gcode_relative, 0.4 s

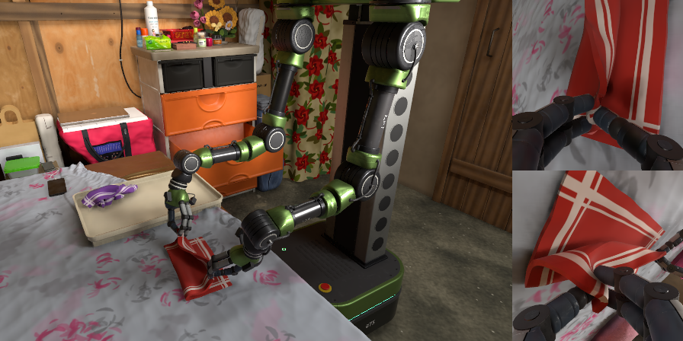R 605 -76 539, 17 71 -69, -57 64 52, 0, tips 0 -5 145, 12 5 146, -12 6 146. L 578 132 513, 59 -51 -63, -74 -3 -67, 0, tips 0 5 144, 12 -11 146, -12 -12 147. Base. Camera 877 875 1192, -46 -79 -41, -86 51 0

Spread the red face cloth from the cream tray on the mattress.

T1 G91 G1 X-3.1 Y-0.7 Z-4.2 A-4.3 B-9.0 C12.2 S0.0
T2 G91 G1 X-0.5 Y0.0 Z-0.8
